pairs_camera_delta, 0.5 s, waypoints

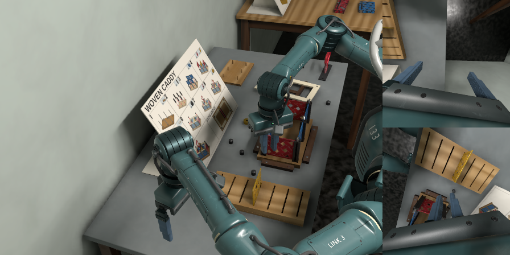R 218 55 1183, 8 76 64, -95 24 -18, 19. L -17 195 930, 8 77 63, -55 56 -62, 110. Base. Camera 954, -8 -77 -63

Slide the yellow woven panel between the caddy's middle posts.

R: position x=-33 y=+54 z=-37 rotation rx=+2.7 ry=+27.5 rz=+22.8 | L: position x=+0 y=+0 z=+0
